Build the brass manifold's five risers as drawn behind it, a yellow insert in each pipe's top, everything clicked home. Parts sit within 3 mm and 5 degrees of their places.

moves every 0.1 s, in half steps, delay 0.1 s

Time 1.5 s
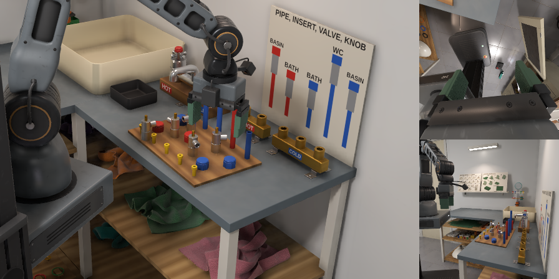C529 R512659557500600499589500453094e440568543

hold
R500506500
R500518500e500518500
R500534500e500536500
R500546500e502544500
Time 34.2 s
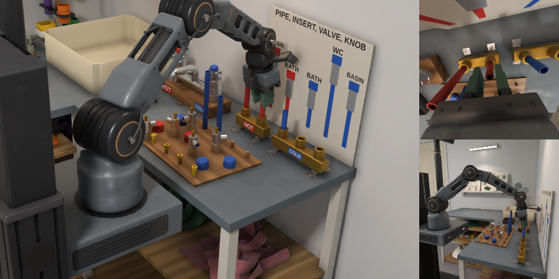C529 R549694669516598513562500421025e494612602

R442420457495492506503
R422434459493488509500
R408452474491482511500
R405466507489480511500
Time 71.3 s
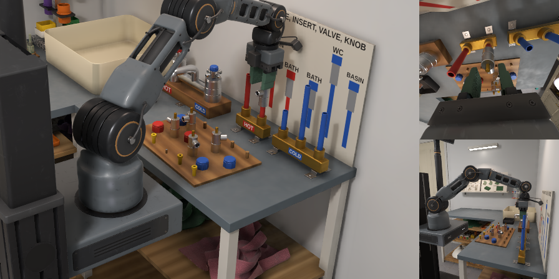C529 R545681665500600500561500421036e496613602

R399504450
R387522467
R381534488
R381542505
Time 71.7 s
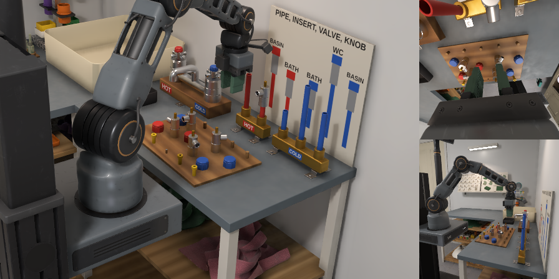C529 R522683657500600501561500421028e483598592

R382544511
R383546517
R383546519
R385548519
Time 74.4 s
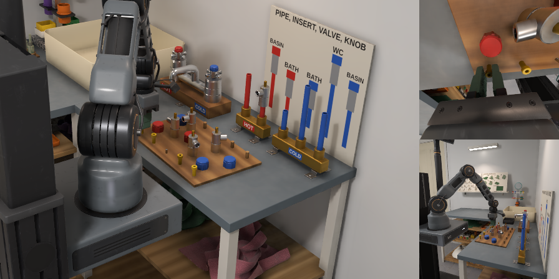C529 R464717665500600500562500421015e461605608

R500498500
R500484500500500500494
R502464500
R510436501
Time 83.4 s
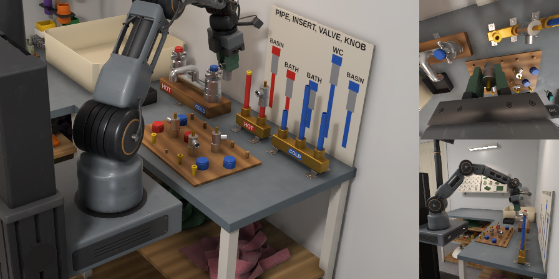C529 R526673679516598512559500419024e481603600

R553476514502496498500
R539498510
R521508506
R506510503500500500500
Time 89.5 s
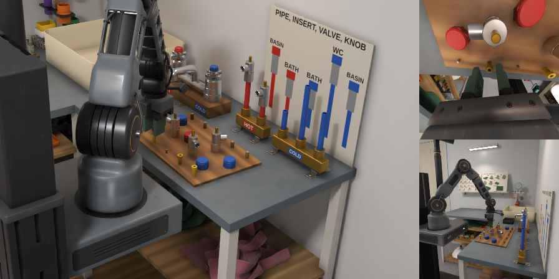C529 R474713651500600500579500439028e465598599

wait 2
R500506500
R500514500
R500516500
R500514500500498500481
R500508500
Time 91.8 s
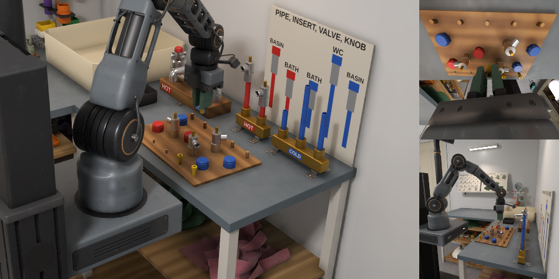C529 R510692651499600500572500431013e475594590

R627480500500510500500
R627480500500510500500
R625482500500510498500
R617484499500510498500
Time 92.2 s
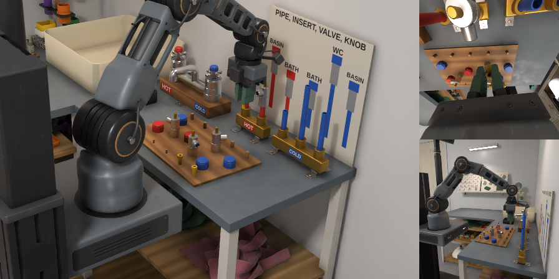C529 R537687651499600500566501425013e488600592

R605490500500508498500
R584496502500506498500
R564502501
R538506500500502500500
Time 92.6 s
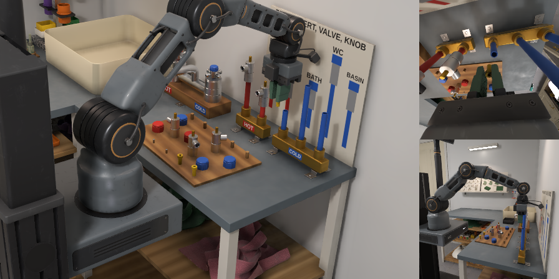C529 R558684651500600500562500422013e499610595

R518510500
R506508501
R502506502
R500504500
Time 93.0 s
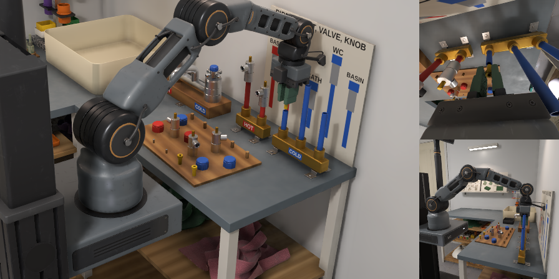C529 R562686651500600500562500421013e503614596

hold
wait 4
R500502500
R500506500
R500510500
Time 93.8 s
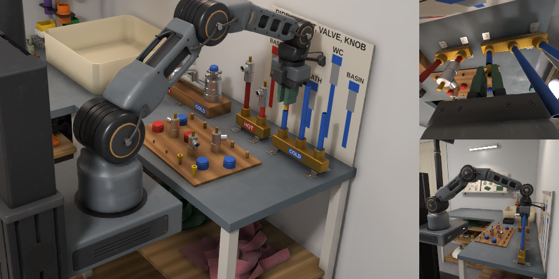C529 R562687651500600500562500421013e503614596

R500512500
R500512500
R500510500
R500510500
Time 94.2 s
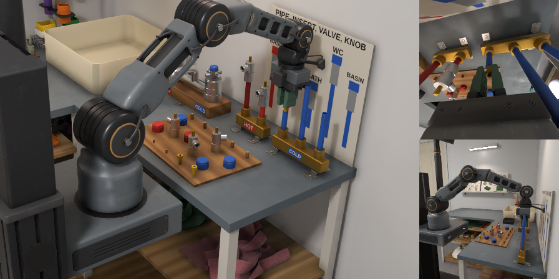C529 R562689651500600500562500421013e504615596

R500512500
R500512500
R500512500
R500508500500500498512
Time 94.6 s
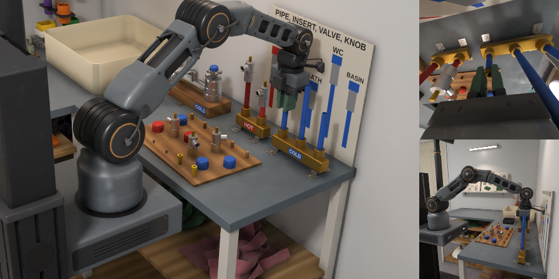C529 R562692651500600500562500421013e504615597

R500504500
hold
hold
hold
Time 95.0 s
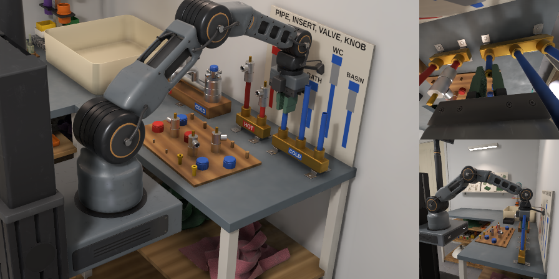C529 R562693651500600500562500421020e504615597

hold
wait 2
R498486500
R490474497
R465472486500496500500
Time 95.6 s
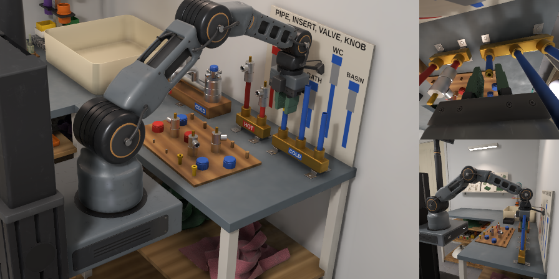C529 R562692651500600500562500421025e504615597

R438478475500494500503
R411496466500492500500
R394516458500490502500
R386524457500490502500
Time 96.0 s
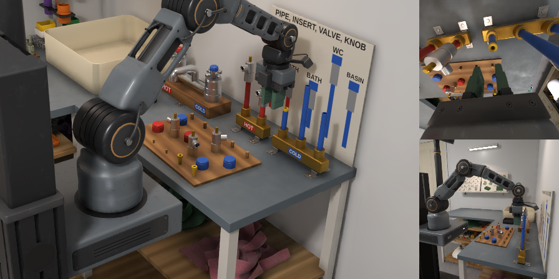C529 R546689645501600500566500425028e492601589

R386526455500488500500
R386528455498486500500
R384528455498488502500
R386530457500488502500
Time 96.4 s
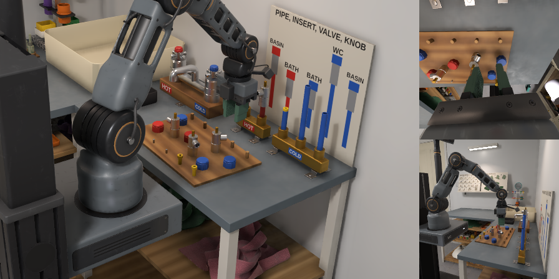C529 R524694637501600500572500430028e482593584

R390532457500488500500
R404540463500490500500
R421548469500492502500
R448552480500494502500
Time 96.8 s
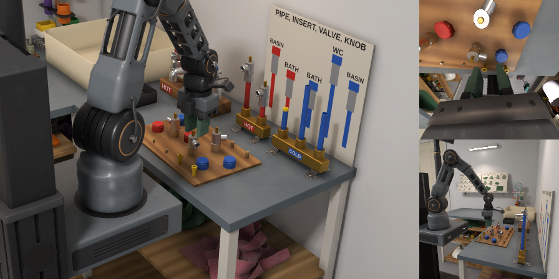C529 R499703627501600501578500437028e471588579

R471550489498496502500
R489536495
R496520500
R500510500
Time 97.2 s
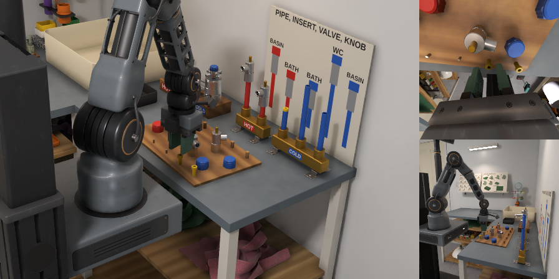C529 R493712624500600500580500439028e473591584

R500506500
hold
R500500500
hold
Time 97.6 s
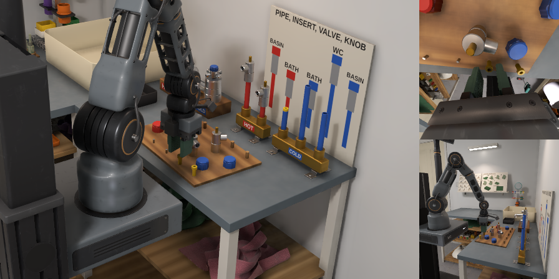C529 R493713624500600500579500439028e473591585

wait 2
R500508500
R500514500
R500516500
R500514500502498500481
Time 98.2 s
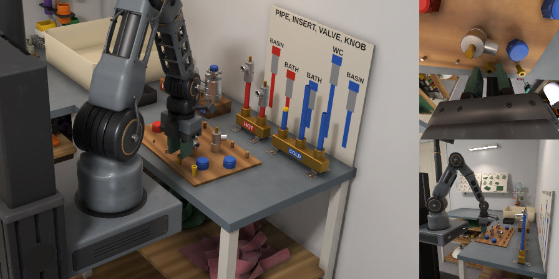C529 R493715624500600499579500439028e474592587

R500510500
R500504500500500500500
hold
hold
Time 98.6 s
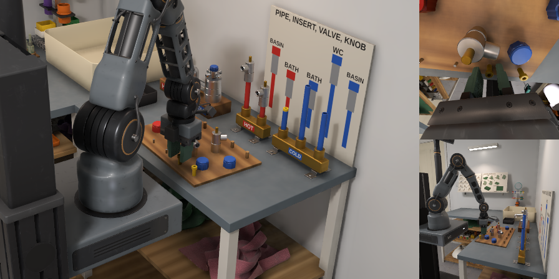C529 R493717624500600500580500440028e475593588

hold
hold
hold
R502496500500500500495
R502484500
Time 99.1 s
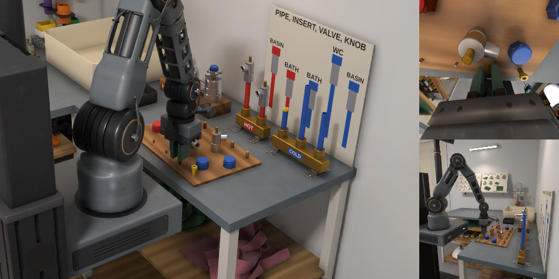C529 R493717624500600500580500440013e475593588

R502468500
R508438501
R520414504500504500500
R549408508500506500500
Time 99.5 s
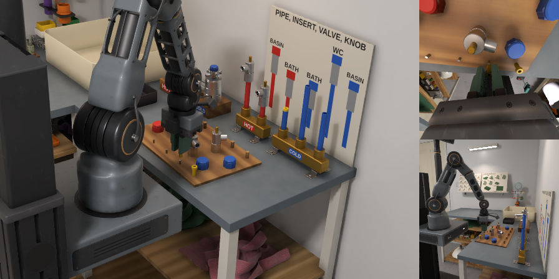C529 R494709624500600500580500440013e472590582

R581414513500508500500
R601424517498510500500
R609434518498510500500
R613442519500510500500
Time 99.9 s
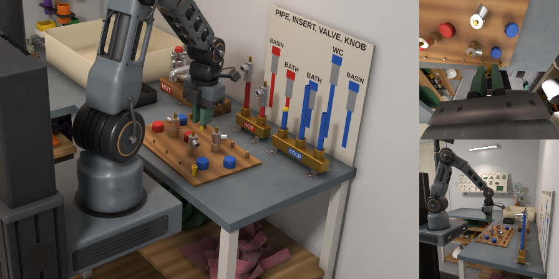C529 R512688628500600500575500434013e473587574

R615444519500512498500
R615444519500512498500
R615444519500512500500
R615446519500512500500
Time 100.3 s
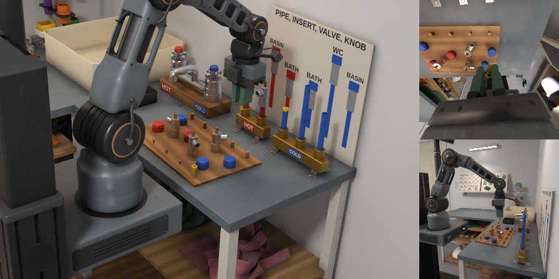C529 R534677631500600500570500429013e481590577

R613446519500510498500
R605450518500508498500
R593458517500508500500
R577472515
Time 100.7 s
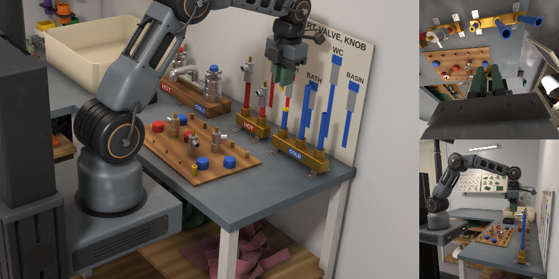C529 R558665635500600500564500423013e494599583

R561484511500504498500
R538494506
R518504504
R506508503
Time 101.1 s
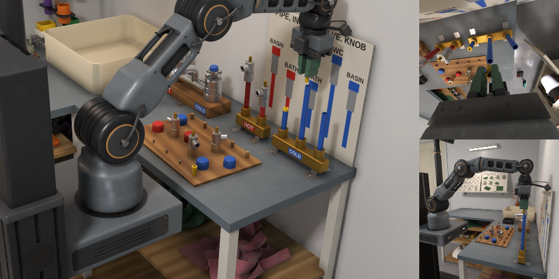C529 R572660638500600500561500421013e504608588

R500508502
hold
hold
hold
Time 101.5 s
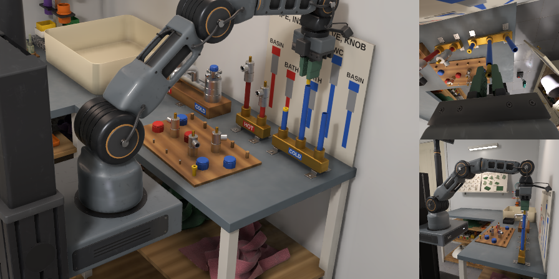C529 R573662638500600500562500421013e505609588

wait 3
R502502498
R502506498
R500510498
R500512500
R500510500
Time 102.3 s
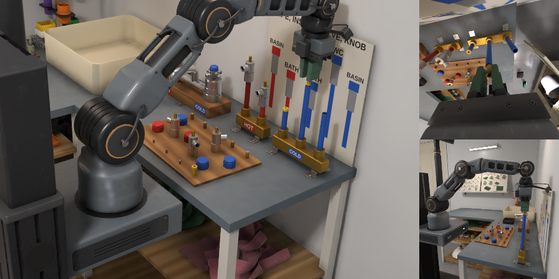C529 R573663638500600500562500421013e505609588

R500512500
R500512500
R500512500
R500510500
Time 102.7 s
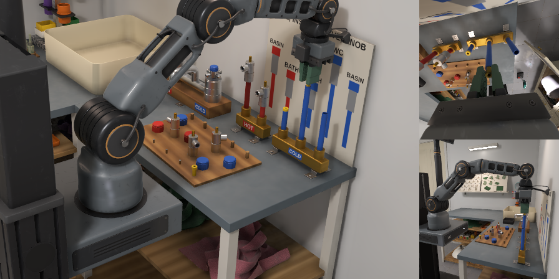C529 R573665638500600500562500421013e505609588

R500510500
R500510500500500500512
hold
hold
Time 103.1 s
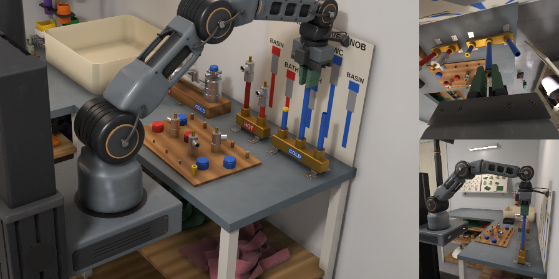C529 R573668638500600500562500421013e505610588

hold
hold
hold
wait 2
R496488498
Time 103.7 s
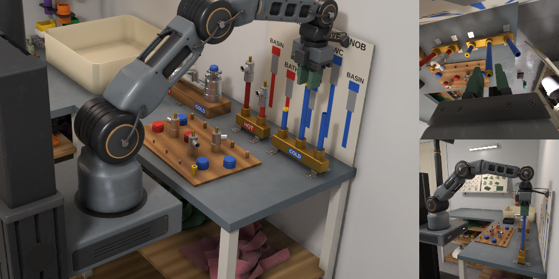C529 R573668638500600500562500421025e505610588

R491478493
R468476476500498500500
R444482457500494500503
R420498443500492500500
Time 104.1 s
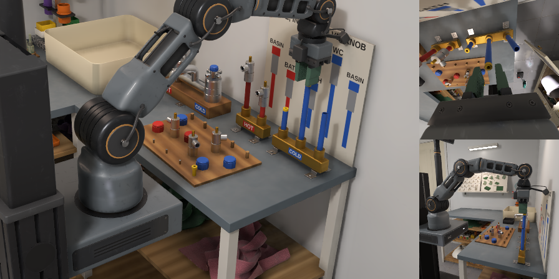C529 R570665636500600500562500422025e502605586

R406520441500492500500
R401542451500492500500
R402558461500490502500
R405570469498488502500
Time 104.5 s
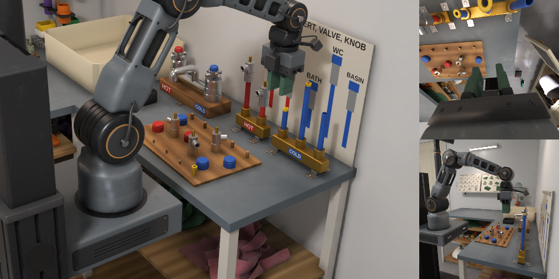C529 R550668624501600501567500426028e486592575

R408576474498488502500
R408578476500490502500
R410580478500490500500
R410578478500490500500
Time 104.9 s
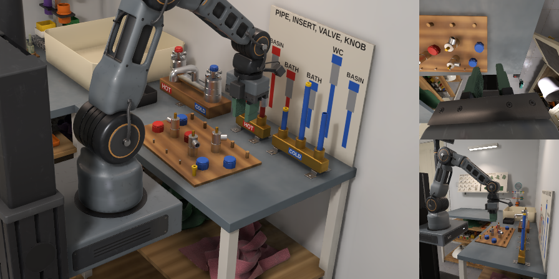C529 R530685617500600500573500432028e477587571

R414576480500490502500
R424570481500492502500
R434564482500494500500
R449554486500496500500
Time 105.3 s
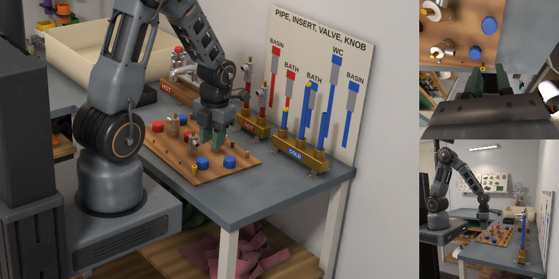C529 R511702613500600500578500437028e475587573

R465542492500496500500
R480528496
R492516497
R498510500
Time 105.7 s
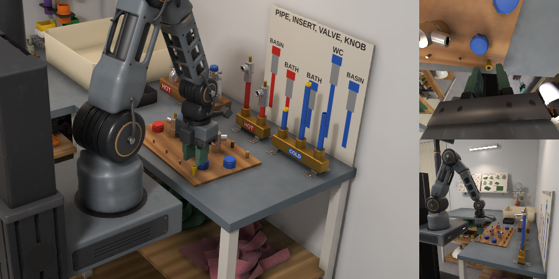C529 R502712611500600500580500440028e476589577

R500506500
hold
hold
hold
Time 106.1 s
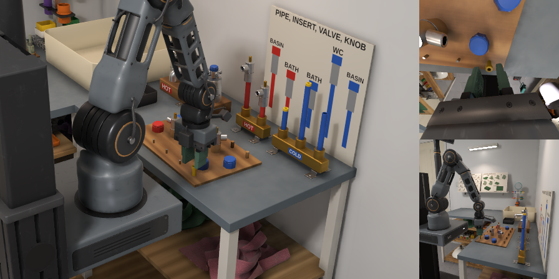C529 R502713611500600500580500440028e477589578

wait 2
R500508502
R500516502
R502518500
R500514500500500500481
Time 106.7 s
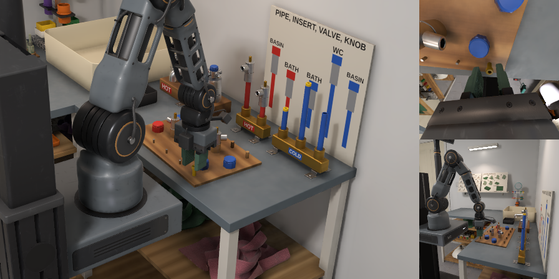C529 R502715611500600500580500440028e478590580

R500508500
hold
hold
hold
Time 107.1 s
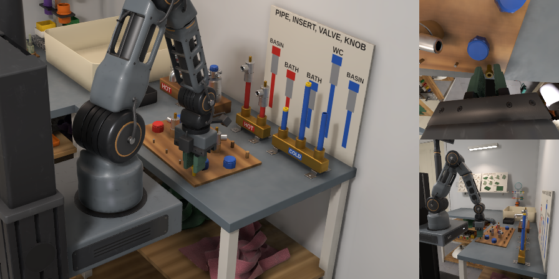C529 R502717611500600500580500440016e479591581

hold
R500498500
R500486500500500500495
R500468500
R506442501
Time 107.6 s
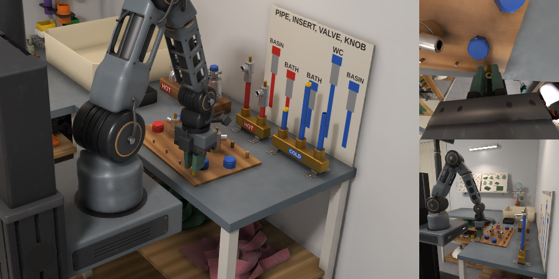C529 R502716611500600500580500440013e478591580

R520422504500502502500
R551418510500506502500
R581424513500508500500
R603436518498510500500
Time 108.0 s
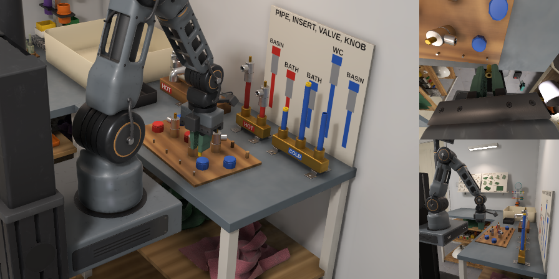C529 R508700612500600501578501438013e472586571

R613448519498510500500
R617458519500512500500
R617460519500512498500
R619462519500512498500
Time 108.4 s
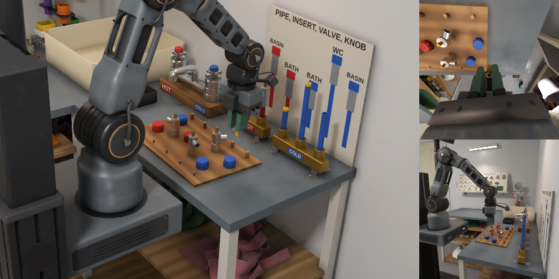C529 R531688616499600500573501432013e480588572

R619462519500512498500
R617462519500510498500
R615462519500510500500
R607468518500510500500
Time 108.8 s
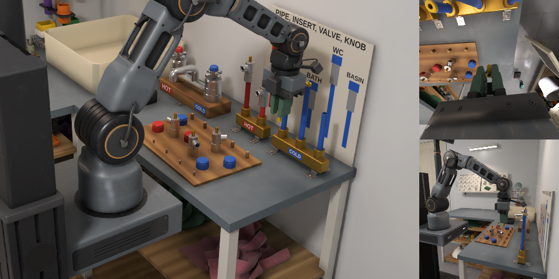C529 R557679620500600500567500426013e493596577

R595474517500508498500
R575482515
R559492511500502498500
R536502506
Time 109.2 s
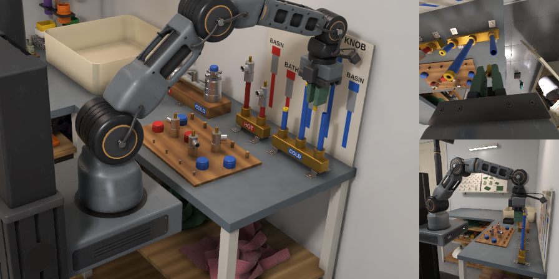C529 R578673624500600500563500422013e507607582

R516508504502502500500
R504506502
R502506500
hold
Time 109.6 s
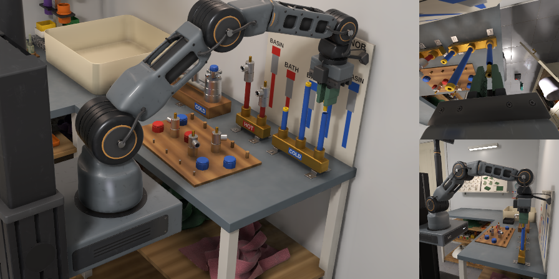C529 R583674625500600500562501421013e510612583

hold
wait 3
R500502500
hold
R500506500
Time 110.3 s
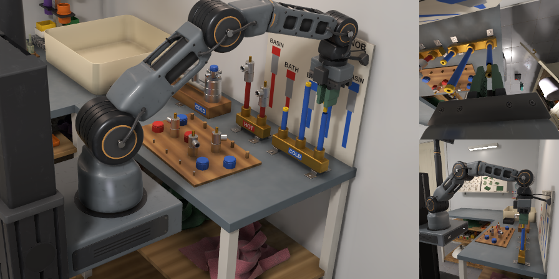C529 R583674625500600500562500421013e511612583

R500510500
R500512500
R500510500
R500510500
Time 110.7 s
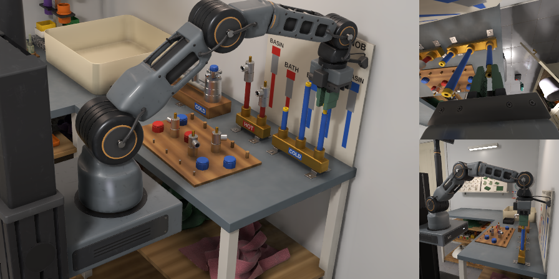C529 R583676625500600500562500421013e511612584

R500510500
R500512498
R500512498
R500512500
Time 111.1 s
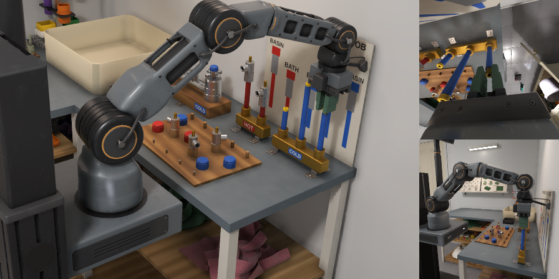C529 R583679624500600500562500421013e511613584

R500508500500500500512
R500504500
hold
hold
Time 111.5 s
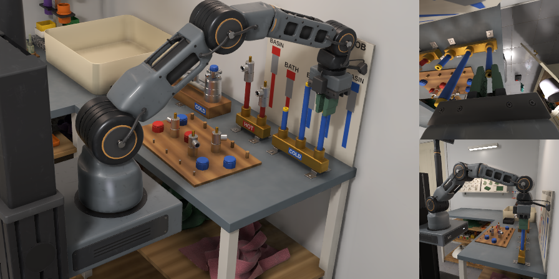C529 R583680624500600500562501421013e511613584

hold
hold
hold
hold
R496488498500502500500
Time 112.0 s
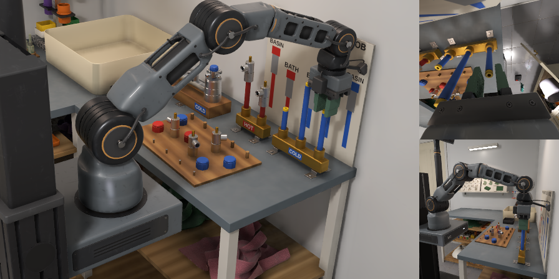C529 R583680624500600500562501421025e511613584

R487476490500506500514
R463476472500514500500
R437484455498522500500
R412494462500532500500
